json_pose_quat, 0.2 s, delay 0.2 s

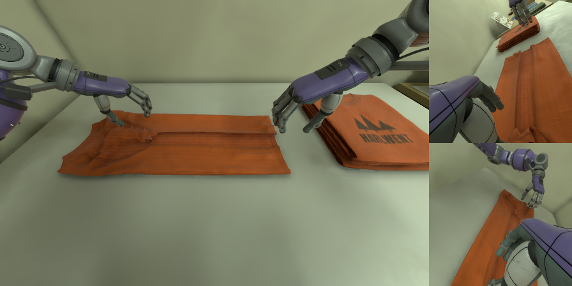R 442 -184 944, 0 0 -100, 8 100 0, 39, tips 15 20 124, 21 74 125, 4 74 125, -13 75 122. L 528 232 904, 7 -13 -99, -43 89 -15, 61, tips 15 -9 124, 21 -83 125, 4 -88 125, -12 -87 121. Base. Head 0 49. Camera 201 0 1164, 66 0 -75, 0 -100 0
{"right": {"position": [0.442, -0.184, 0.944], "rotation": [0.002, -0.041, -0.999, 0.001], "gripper": 0.039, "thumb": [0.015, 0.020, 0.124], "index": [0.021, 0.074, 0.125], "middle": [0.004, 0.074, 0.125], "ring": [-0.013, 0.075, 0.122]}, "left": {"position": [0.528, 0.232, 0.904], "rotation": [0.017, -0.221, 0.972, -0.073], "gripper": 0.061, "thumb": [0.015, -0.009, 0.124], "index": [0.021, -0.083, 0.125], "middle": [0.004, -0.088, 0.125], "ring": [-0.012, -0.087, 0.121]}, "base": [0.000, 0.000, 0.000], "head": [-0.002, 0.850]}

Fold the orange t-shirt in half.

{"right": {"position": [0.442, -0.185, 0.933], "rotation": [0.002, -0.037, -0.999, 0.001], "gripper": 0.040}, "left": {"position": [0.547, 0.141, 0.907], "rotation": [0.013, -0.198, 0.978, -0.063], "gripper": 0.044, "thumb": [0.015, -0.016, 0.124], "index": [0.021, -0.075, 0.125], "middle": [0.004, -0.077, 0.125], "ring": [-0.012, -0.075, 0.121]}, "head": [-0.002, 0.847]}
